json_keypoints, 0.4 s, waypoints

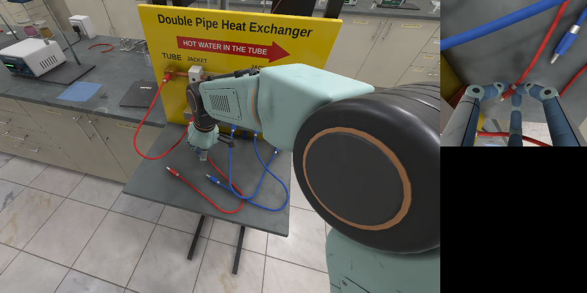R 441 391 961, 15 17 -97, -79 61 -2, 9, tips 0 -17 146, 8 7 143, -4 9 142. Base. Head 14 49. Camera 52 229 1459, 64 16 -75, 25 -97 0
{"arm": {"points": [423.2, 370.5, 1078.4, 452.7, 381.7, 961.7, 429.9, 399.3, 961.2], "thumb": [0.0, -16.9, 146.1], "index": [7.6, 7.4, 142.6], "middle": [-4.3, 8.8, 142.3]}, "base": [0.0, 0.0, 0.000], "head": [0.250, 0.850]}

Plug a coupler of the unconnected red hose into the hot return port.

{"arm": {"points": [436.4, 372.2, 1105.7, 468.7, 365.2, 989.3, 458.0, 394.4, 988.7], "thumb": [0.0, 9.0, 131.2], "index": [-13.3, -7.6, 125.7], "middle": [14.6, -8.2, 125.3]}}
